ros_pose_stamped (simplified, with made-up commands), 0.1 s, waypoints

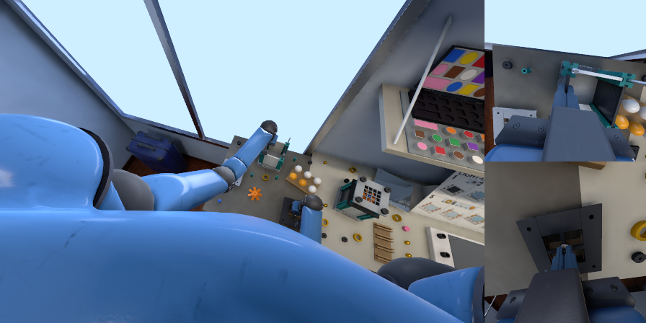R 307 -221 43, 0 0 -100, -4 -100 0, 5. L 623 21 143, 28 -3 -96, -12 -99 0, 5. Base. Camera 91 17 935, 43 12 -89, 28 -96 0
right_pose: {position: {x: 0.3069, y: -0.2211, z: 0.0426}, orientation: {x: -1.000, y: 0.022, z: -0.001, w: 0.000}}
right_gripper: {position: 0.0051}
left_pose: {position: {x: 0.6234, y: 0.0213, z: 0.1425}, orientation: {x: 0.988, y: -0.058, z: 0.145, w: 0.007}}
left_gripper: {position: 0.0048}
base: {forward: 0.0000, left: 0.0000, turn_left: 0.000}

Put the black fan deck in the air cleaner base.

right_pose: {position: {x: 0.3069, y: -0.2211, z: 0.0428}, orientation: {x: -1.000, y: 0.022, z: -0.002, w: 0.001}}
right_gripper: {position: 0.0000}
left_pose: {position: {x: 0.6236, y: 0.0213, z: 0.1332}, orientation: {x: 0.987, y: -0.063, z: 0.146, w: 0.008}}
left_gripper: {position: 0.0000}
base: {forward: -0.0001, left: 0.0003, turn_left: 0.000}
